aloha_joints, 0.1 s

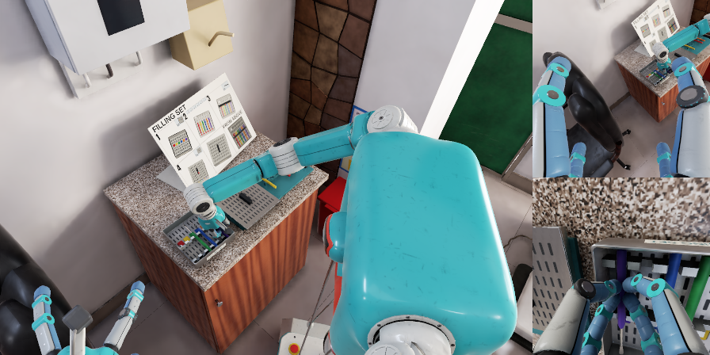R joints 51 19 -52 59 47 -96 28, 492 -202 789, -13 -21 -97, 96 20 -18, 7, tips 0 -9 122, 11 0 123, 0 11 123, -11 0 122. L joints 48 74 7 102 -67 85 -77, 442 330 1340, 47 -71 -52, -62 -69 38, 126, tips 0 73 123, 73 0 123, 0 -73 123, -73 0 123. Torso joints 510. Base. Camera 202 442 1792, 13 -66 -74, -98 -21 1
[0.831, 1.298, 0.122, 1.780, -1.164, 1.484, -1.336, 1.00, 0.000, 0.073, 0.123, 0.073, 0.000, 0.123, 0.000, -0.073, 0.123, -0.073, 0.000, 0.123, 0.891, 0.335, -0.912, 1.021, 0.826, -1.674, 0.485, 0.05, 0.000, -0.009, 0.122, 0.011, 0.000, 0.123, 0.000, 0.011, 0.123, -0.011, 0.000, 0.122, 0.510, 0.000, 0.000, 0.000]

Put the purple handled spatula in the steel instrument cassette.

[0.831, 1.298, 0.122, 1.780, -1.164, 1.484, -1.336, 1.00, 0.000, 0.073, 0.123, 0.073, 0.000, 0.123, 0.000, -0.073, 0.123, -0.073, 0.000, 0.123, 0.891, 0.335, -0.911, 1.022, 0.825, -1.674, 0.485, 0.00, 0.000, -0.002, 0.118, -0.003, 0.002, 0.114, 0.001, -0.002, 0.115, 0.002, 0.002, 0.114, 0.510, 0.000, 0.000, 0.000]
